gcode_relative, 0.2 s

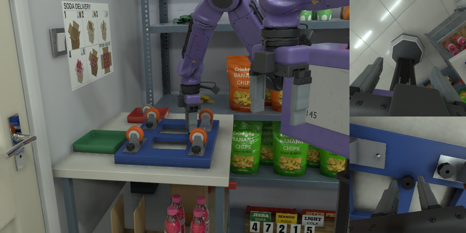R 223 -488 64, 0 1 -100, 31 95 0, 37. L 356 46 265, 0 0 -100, 0 -100 0, 94. Base. Camera 822 514 447, -45 -85 -28, -88 48 -3

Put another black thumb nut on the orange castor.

T1 G91 G1 X0.4 Y-0.3 Z-6.7 A0.0 B0.0 C0.0 S36.7
